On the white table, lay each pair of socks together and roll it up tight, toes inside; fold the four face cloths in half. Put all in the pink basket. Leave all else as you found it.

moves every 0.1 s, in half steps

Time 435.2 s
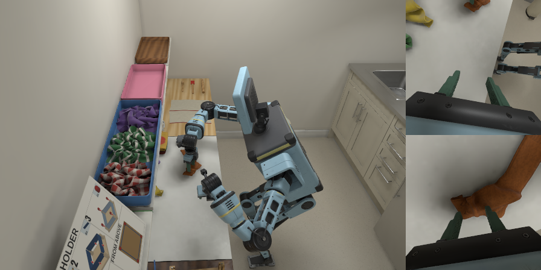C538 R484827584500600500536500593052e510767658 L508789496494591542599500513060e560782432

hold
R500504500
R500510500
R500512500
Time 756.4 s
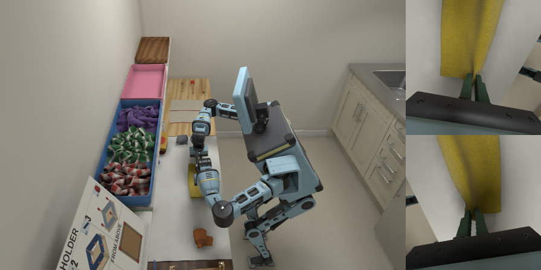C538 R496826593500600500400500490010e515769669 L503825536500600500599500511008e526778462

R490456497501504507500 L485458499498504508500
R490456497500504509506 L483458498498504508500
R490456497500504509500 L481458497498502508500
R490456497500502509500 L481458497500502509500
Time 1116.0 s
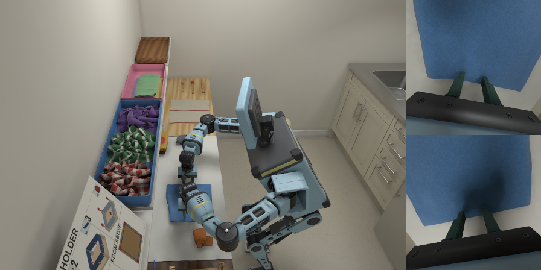C538 R481831552500600500400500495039e510770624 L484830495500600500600500505038e528776432

R500518500 L500516500
R500510500 L500510500
R500504500
R500502500
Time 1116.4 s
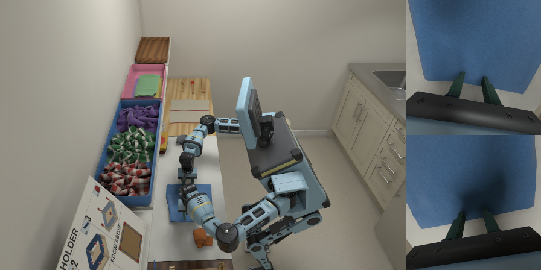C538 R481833552500600500400500495039e510771624 L484832495500600500600500505038e529778432

hold
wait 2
R500502500 L500504500
R500504500 L500506500
R500506500 L500506500
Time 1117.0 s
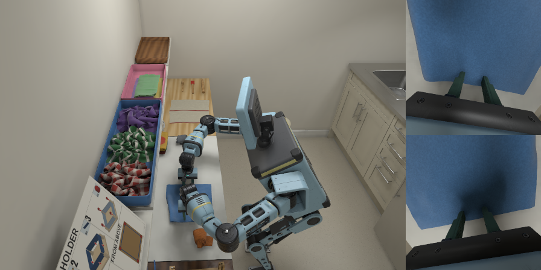C538 R481833552500600500400500495039e510771624 L484833495500600500600500505038e529778432

R500508500 L500506500
L500506500
R500506500501500498496 L500506500500500500496
hold
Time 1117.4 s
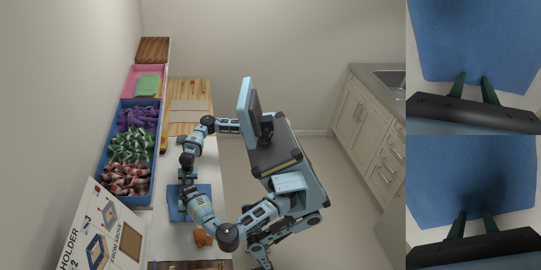C538 R481834552500600500400500495035e510772624 L484833495499600500600501505035e529778432

hold
R502506501
R502506501500500500496 L500506500500500500496
hold
R500506500501500498497
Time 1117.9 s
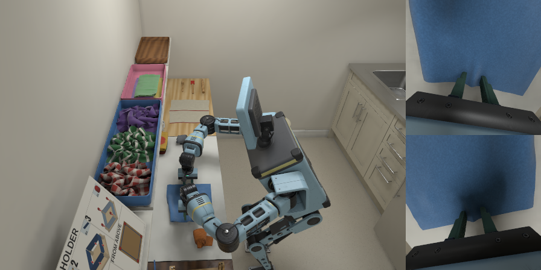C538 R481834552500600500400500495032e510772624 L484833495499600500600501505031e529778432

hold
R500506500500500500496 L500504500501500498496
hold
L500506500500500500497
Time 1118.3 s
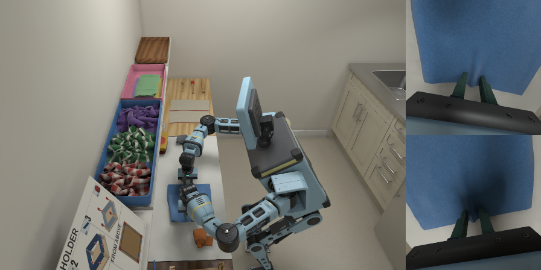C538 R481834552500600500400500495025e510772624 L484833495500600500600500505027e529778432

hold
R502506501501500498496 L500506500498500499496
hold
R500506500500500500496 L500506500501500498496
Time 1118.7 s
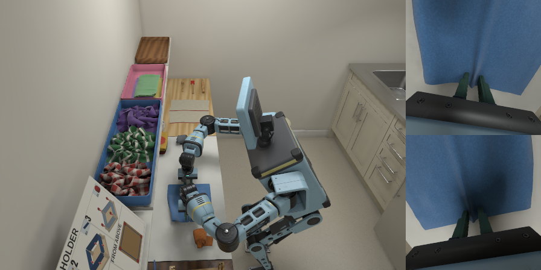C538 R481834552500600500400500495021e510772624 L484833495500600499600500505021e528778432

hold
R502506501501500498497 L501506498500500500500
hold
hold
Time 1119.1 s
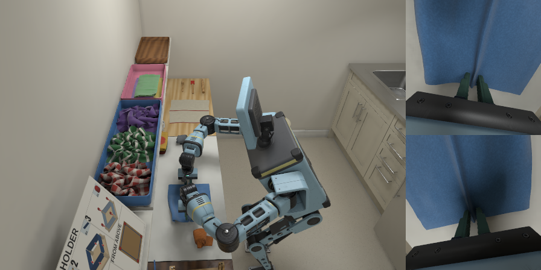C538 R481834552500600500400500495015e510772624 L484833495499600500600501505017e529778432

hold
R499506502
hold
R500506500500500500503
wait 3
R499508502500500500503
R499506502500500500503
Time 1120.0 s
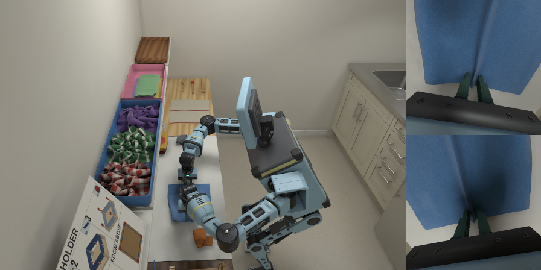C538 R481834552500600500400500495018e510772624 L484833495499600500600501505017e529778432

R502506501501500498497
hold
R500506500500500500492
hold
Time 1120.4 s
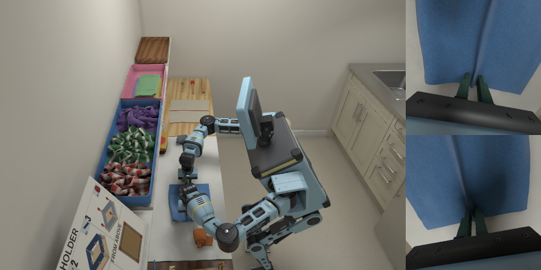C538 R481834552500600500400500495009e510772624 L484833495499600500600501505017e529778432

R499506502500500500508
hold
L500508500
hold
L501506498
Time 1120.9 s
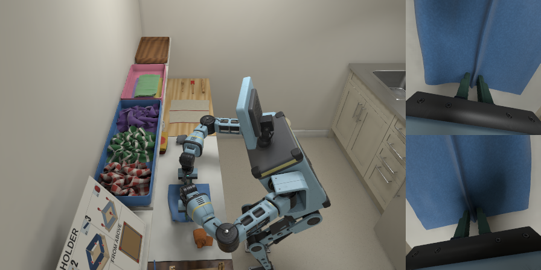C538 R481834552499600500400499495017e510772624 L484833495499600500600501505017e529778432

hold
hold
R500508500
hold
R500506500
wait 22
R500506500501500498496 L500506500500500500496
hold
R502506501500500500497 L501506498501500498496
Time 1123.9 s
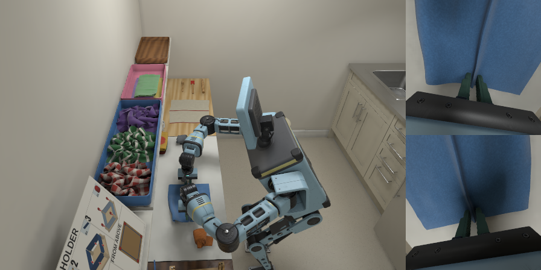C538 R481834552500600500400500495013e510772624 L484833495499600500600501505013e529778432

hold
L500506500498500499497
hold
R500506500501500498497 L500506500500500500497
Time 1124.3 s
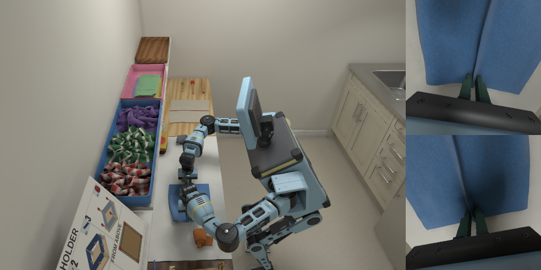C538 R481834552499600500400499495011e510772624 L484833495500600499600500505010e528778432

R500506500501500498506
R500506500500500500506 L501506498500500500497
hold
hold
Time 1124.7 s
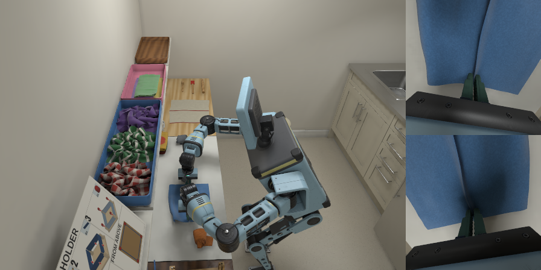C538 R481834552499600500400500495006e510772624 L484833495499600500600501505004e529778432

R499506502499500497506
hold
R499508502500500500500 L500506500499500497508
hold
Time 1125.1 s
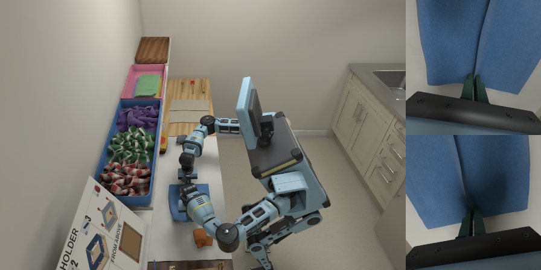C538 R481834552500600500400500495005e510772624 L484833495500600500600500505005e529778432

hold
L500508500500500500500
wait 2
R500500500 L501500498
R499492502 L501494498
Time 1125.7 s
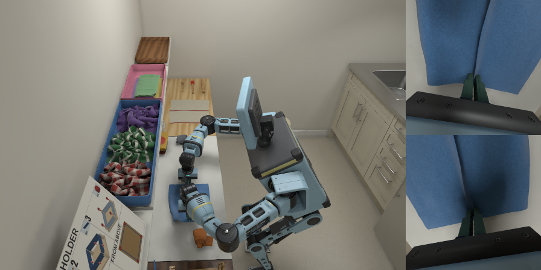C538 R481833552500600500400500495005e510772624 L484833495500600499600500505005e529778432

R499484502 L498484499
R500474500 L500474500
R500472500 L500472500
R500472500 L501472498
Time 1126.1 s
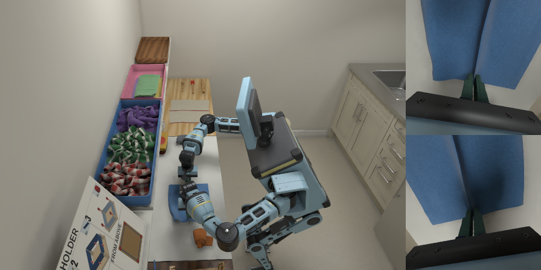C538 R481829552500600500400500495005e510770624 L484828495500600499600500505005e528776432

R502472501500502500500 L501472498
R503472499 L500472500502500501500
R503472499501500503500 L502472501501500503500
R503472499 L503474499
